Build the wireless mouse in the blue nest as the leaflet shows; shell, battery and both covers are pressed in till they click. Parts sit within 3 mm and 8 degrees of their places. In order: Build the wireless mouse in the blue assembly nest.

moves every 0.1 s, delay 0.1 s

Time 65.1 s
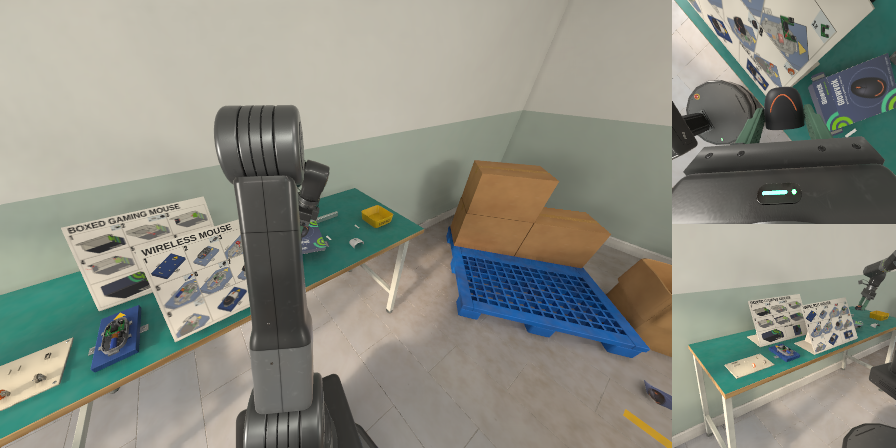C535 R465622410467594500497499600056e478524329 E480534

R457491469500481501500
R456496468500482501500
R457499468500483500500
R457499469500484500500
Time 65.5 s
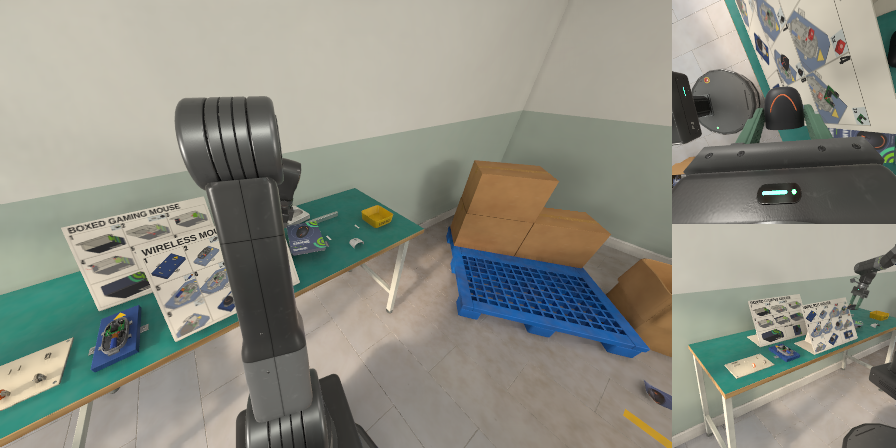C535 R446618397468594490468500595056e472521321 E480534

R456499469499483501500
R456499470499483501500
R456500471500483501500
R455500472500484500500
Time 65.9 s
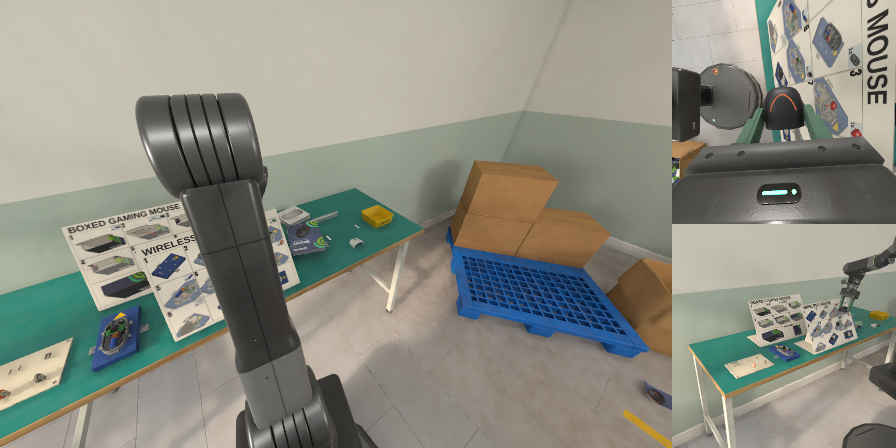C535 R426618384472594481445500583056e466520315 E480534

R455499473500484500500
R454499474500483501500
R454499475500483501500
R454500476499484501500
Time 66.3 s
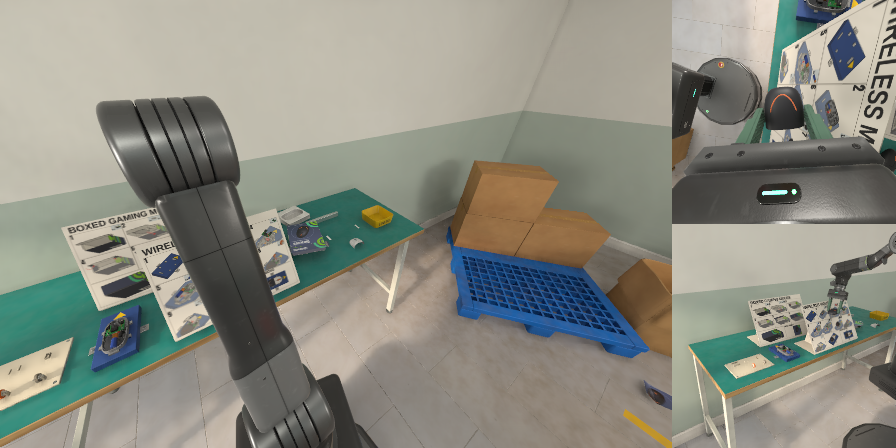C535 R406618372478594475425500566056e459521313 E480534

R454499477499484501500
R454499478500483500500
R453499478500483500500
R453500478500484501500
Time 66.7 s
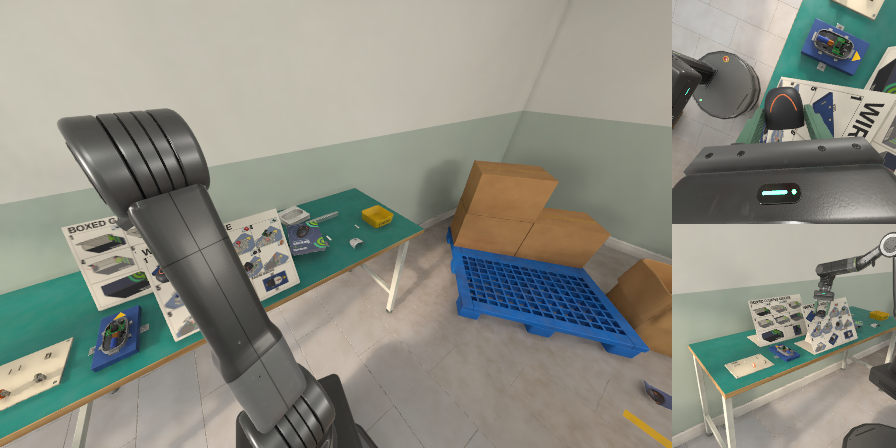C535 R385618362486594470410501545056e448524314 E480534

R454500479500484501500
R455499479500484501500
R454499479500483501500
R454501479500483500500
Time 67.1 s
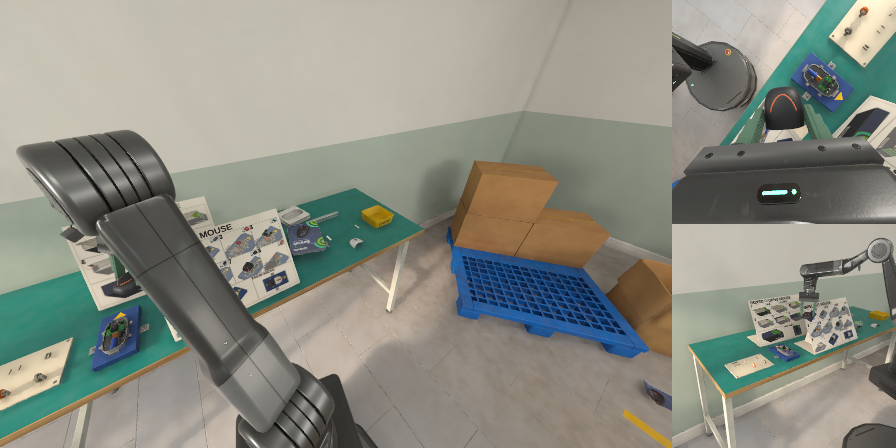C535 R363618353493594467402500520056e435530314 E480534

R455504479499483500500
R458513480499481501500
R463524483500478501500
R474536487500478501500
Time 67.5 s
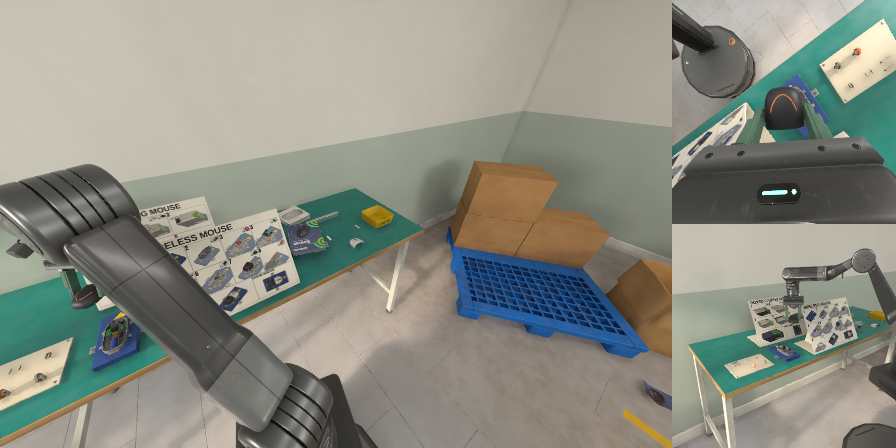C535 R343623345503594466400500491056e418540314 E480534

R485545492500480501500
R494549497500482501500
R500551499500483500500
R502552500500483500500
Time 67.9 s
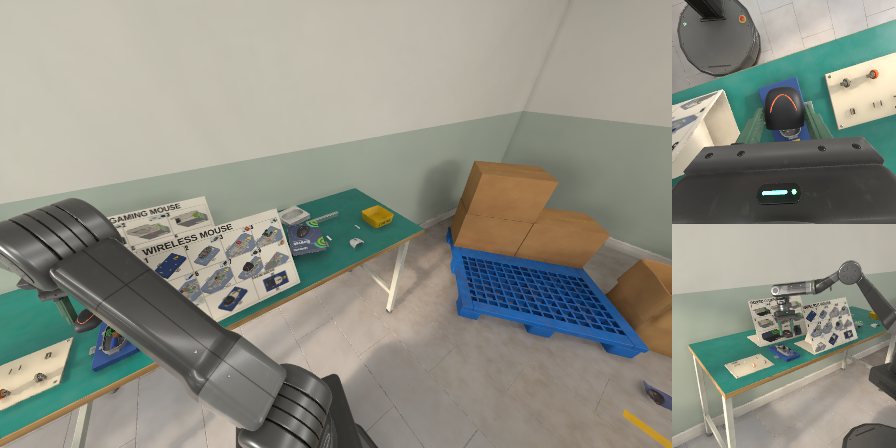C535 R337644342513594468408500461056e405553315 E480534

R502548500501484501500
R502529500501491501500
hold
R502499500500500500500
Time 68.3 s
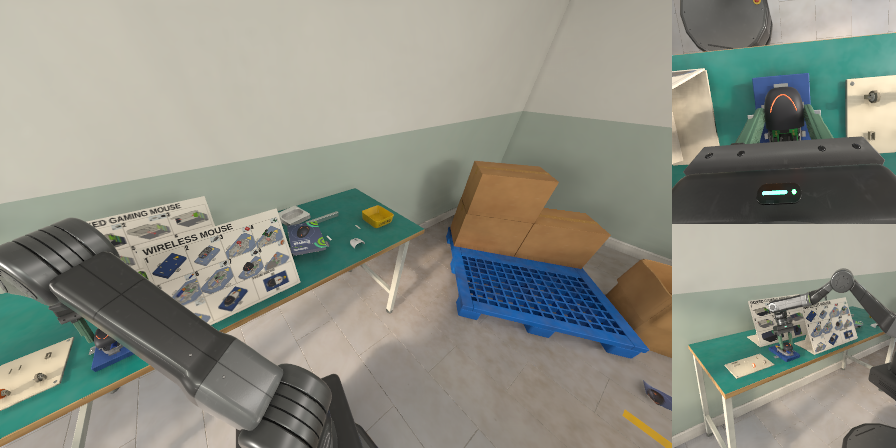C535 R338660342519594472416500445056e398562316 E480534

hold
hold
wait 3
R502498500
hold
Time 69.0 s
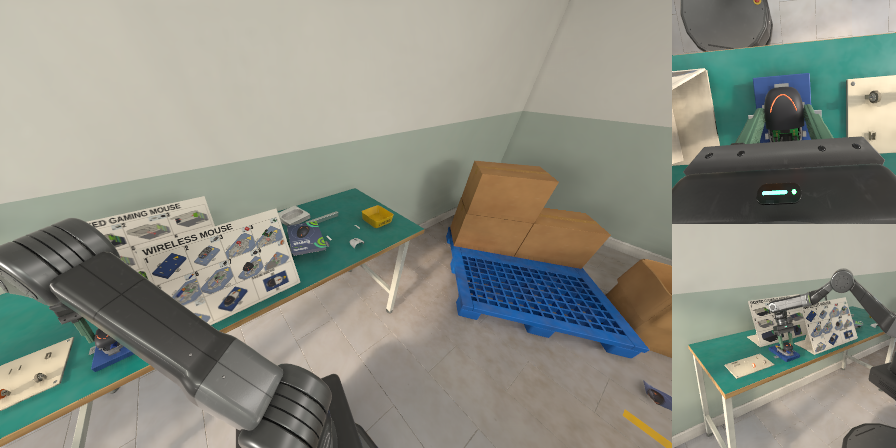C535 R338660342519594471416500445056e398562316 E480534

hold
hold
R501501499
R501503500
R501504500
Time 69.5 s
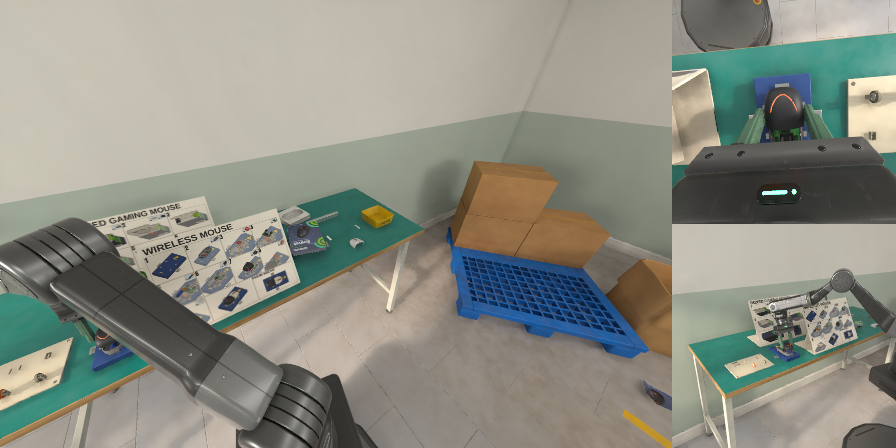C535 R338660342519594471416500445056e398562316 E480534

R501504500
R502504499
R502504499
R501505500
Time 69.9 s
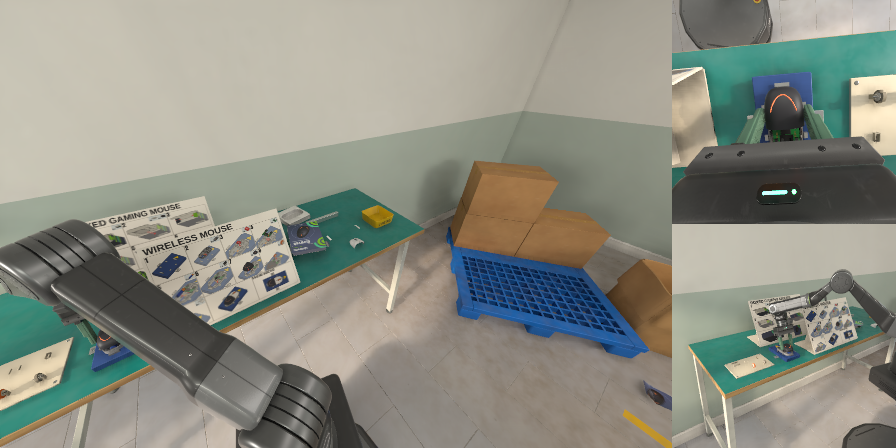C535 R338663342519594471416500445056e397563316 E480534

R501505500
R501504500
R501503499
R501502499
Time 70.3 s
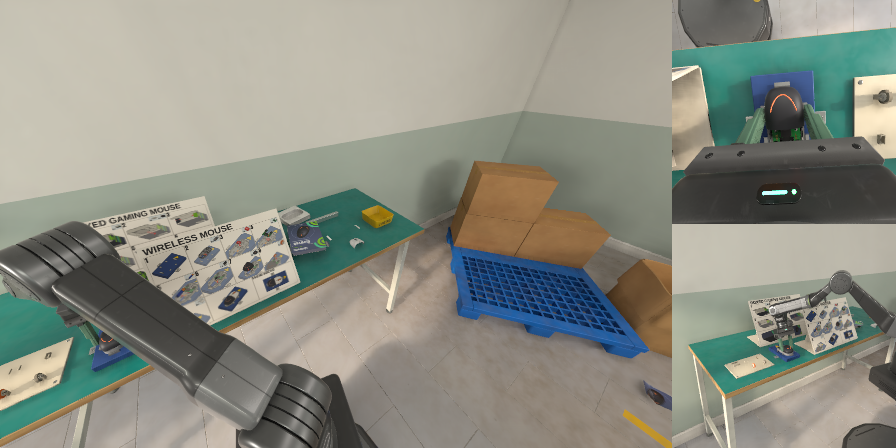C535 R338665342519594471416500445056e396564316 E480534

hold
hold
R501503500
R501506500
hold
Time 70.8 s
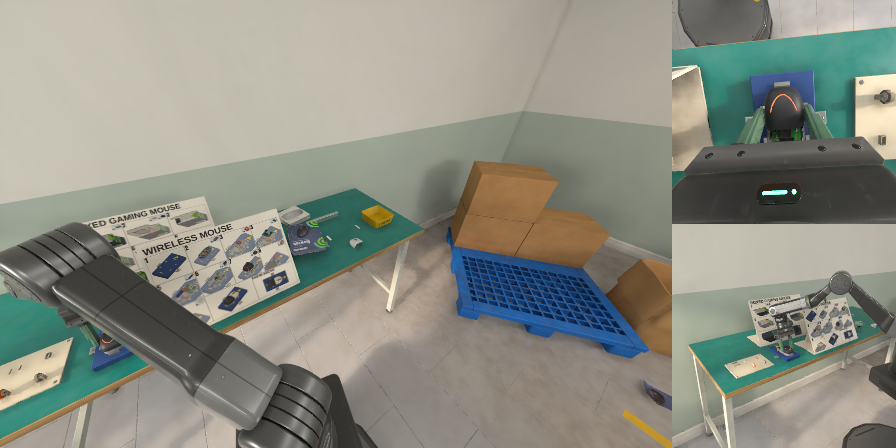C535 R338666343519594471416500445056e396565317 E480534

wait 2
R501502499
R501499499
R501498499
hold
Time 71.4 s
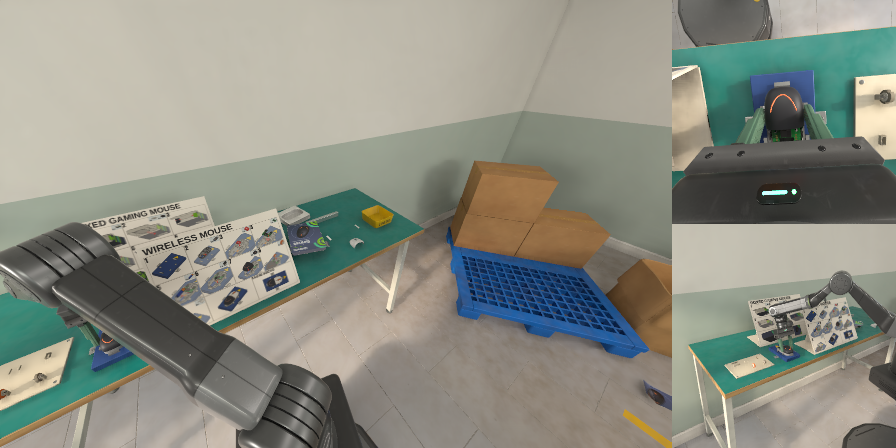C535 R338665342519594471416500445056e396565316 E480534

hold
R501498499500500500514
R501498500500500500510
hold
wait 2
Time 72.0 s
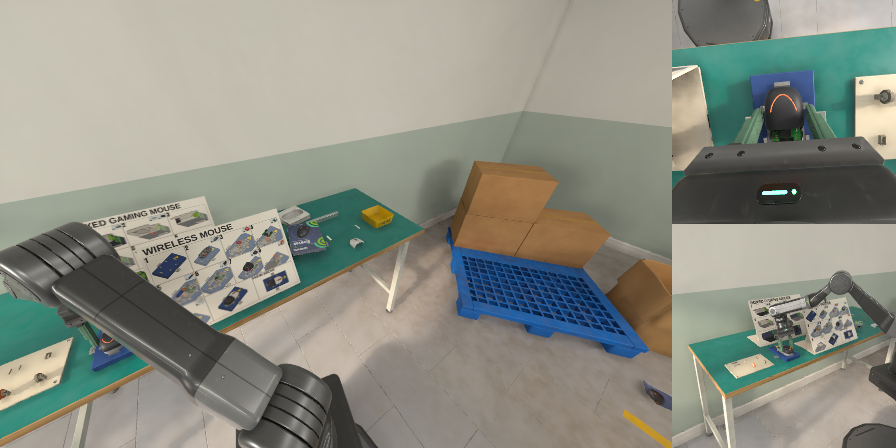C535 R338665342519594471416500445070e396564316 E480534

hold
hold
R501499499
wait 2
E502500
E519500
E548500
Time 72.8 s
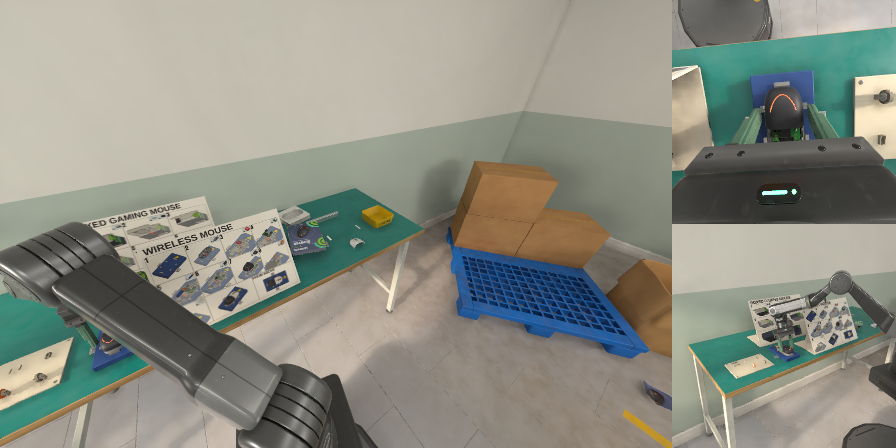C535 R338665343519594471416500445066e396565317 E480534

E580500
E602500
E605500
E588500
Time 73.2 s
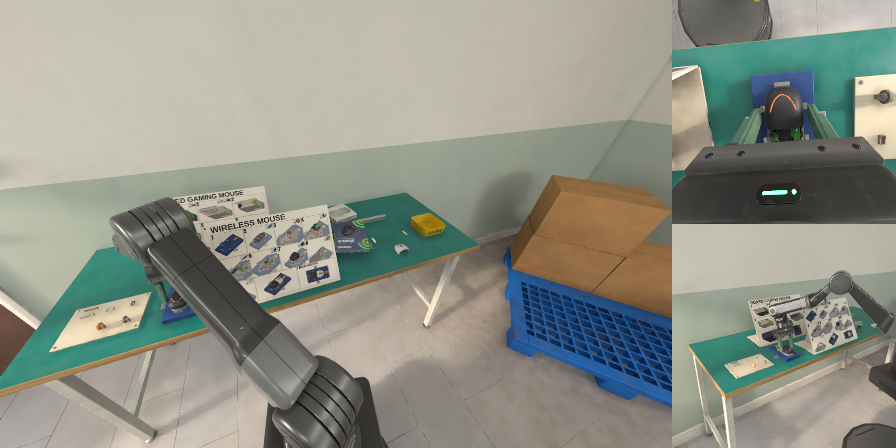C535 R376665384510594467404500471066e425565342 E496534

E555500
hold
hold
hold
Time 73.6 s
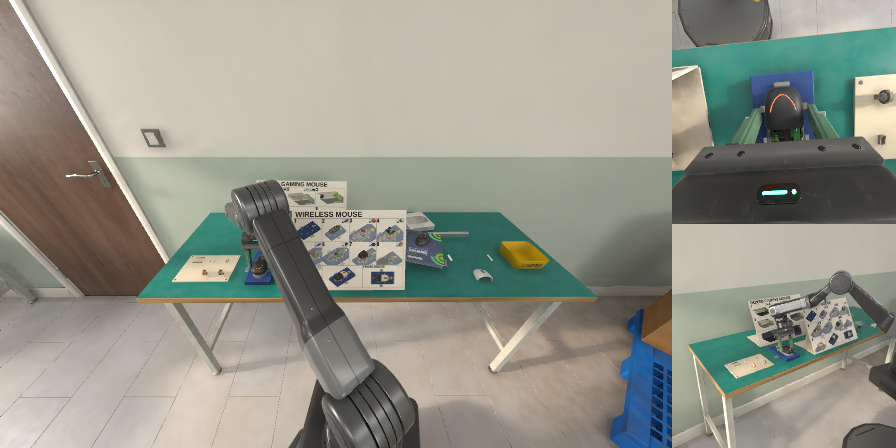C535 R428665414500594466400500501066e462564360 E514534

hold
hold
hold
R501486499
R497474499502500500460
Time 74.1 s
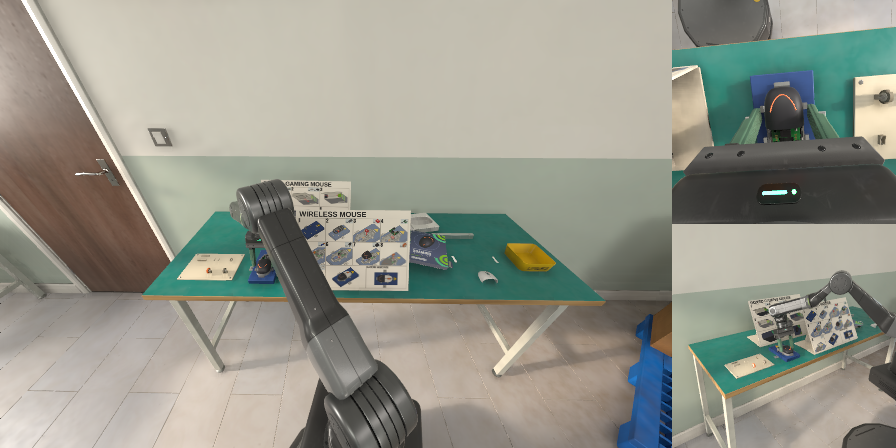C535 R430665414500594466400500502066e463564360 E514534

R480477498509500500460
R461488497516500500460
R451495497518500500500
R448498498519500500466
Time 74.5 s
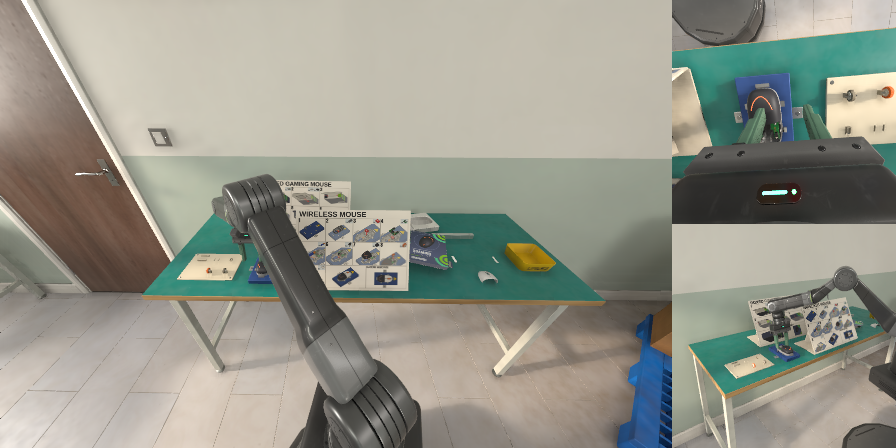C535 R418657414500598482400500502043e460559353 E514534

R447500498519500500500
R447499497519500500500
R448499497519500500500
R448499497519500500500
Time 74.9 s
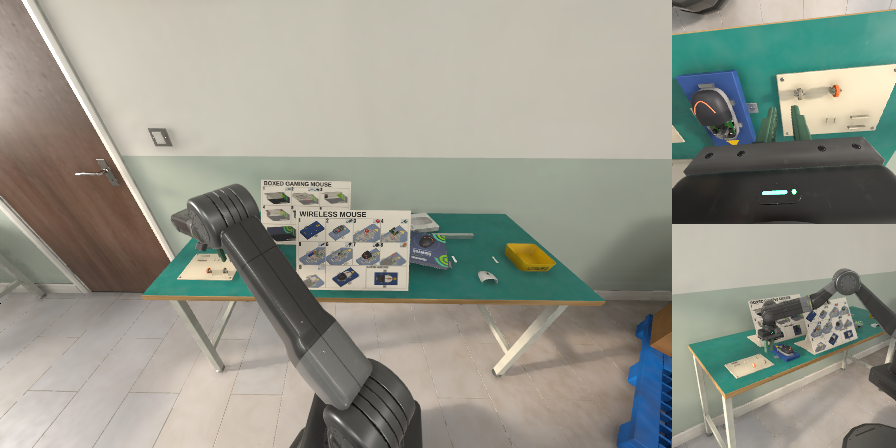C535 R394657414501600510400501502020e449560344 E514534

R451503498519500500500
R457506499518500501500
R475505499511500501500
hold
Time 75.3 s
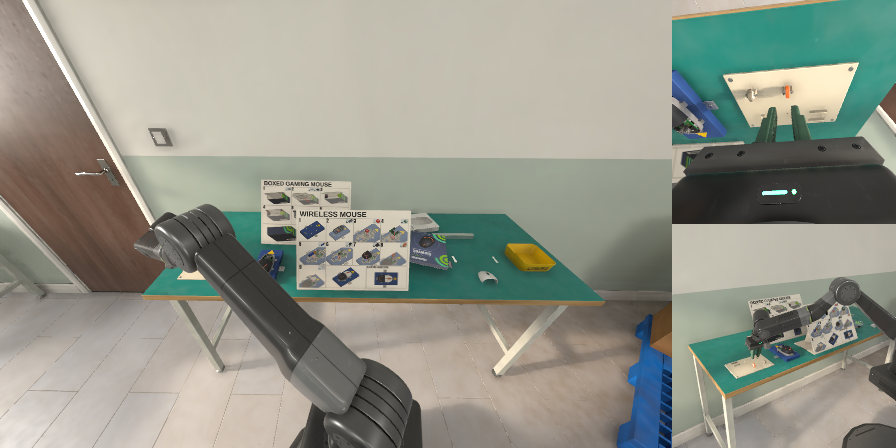C535 R374658413501594535400500502020e438567336 E514534

hold
R501499500501500500500
hold
R501500499
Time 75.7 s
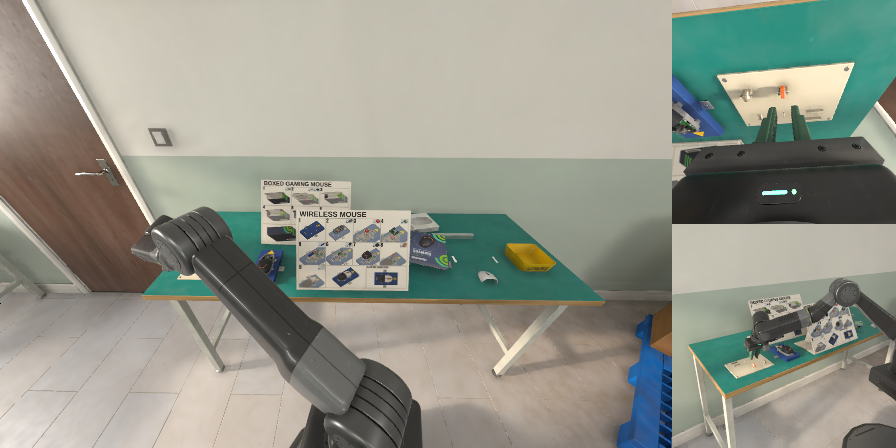C535 R373659413501593537400500502020e436568335 E514534

R501502500
R502510500
R502520500
R502520500
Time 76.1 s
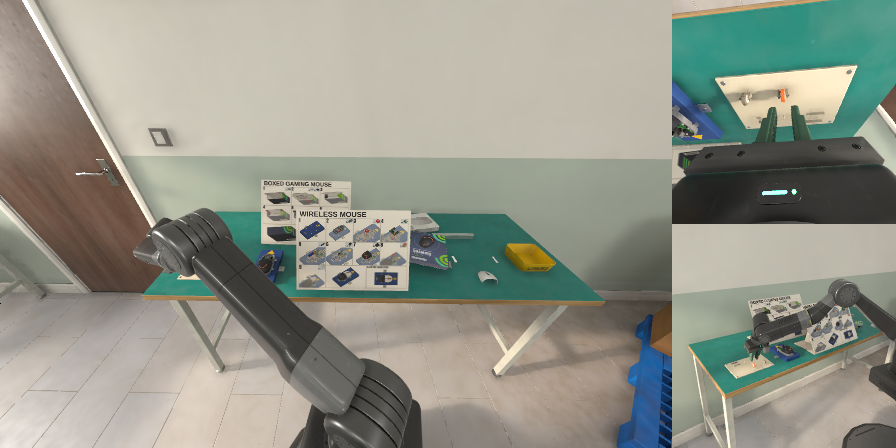C535 R374662413501593537400500502020e436569335 E514534

R501516500
R501509499
R501505499
R501502499500499501500
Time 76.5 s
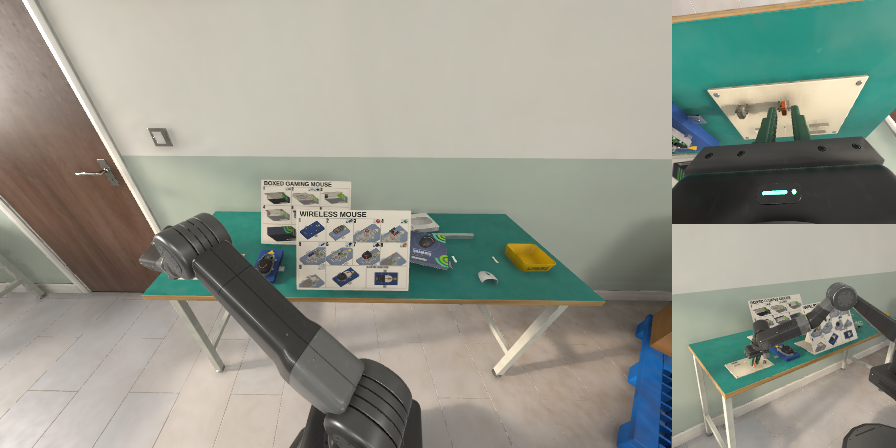C535 R374668414501593537400500502020e434573336 E514534

hold
R501498500500500500500
R500498500500500500480
hold
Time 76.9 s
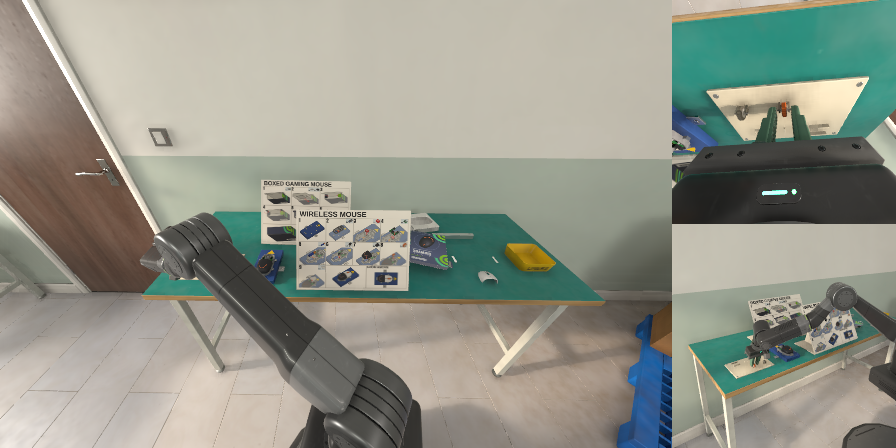C535 R374669414500593537400500502020e434573336 E514534

R501500499
hold
hold
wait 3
R501490499
